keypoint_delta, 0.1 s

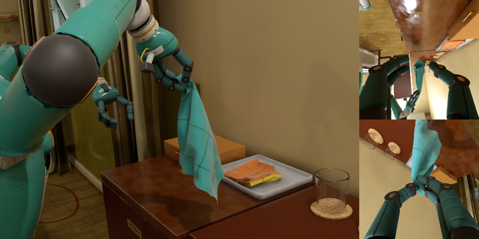R -4 157 910, 44 79 43, -87 27 41, 0, tips 0 -4 146, 12 5 147, -12 3 147. L -210 327 1271, 50 60 -63, 84 -15 53, 40, tips 0 29 146, 12 -28 147, -12 -28 147. Base. Camera 520, -2 26 97, 100 7 0

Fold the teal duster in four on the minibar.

R491495523497503499497503499t500517491i500487494m500487493 L506507495507484492500486487t500500500i500500500m500500500 B500500500
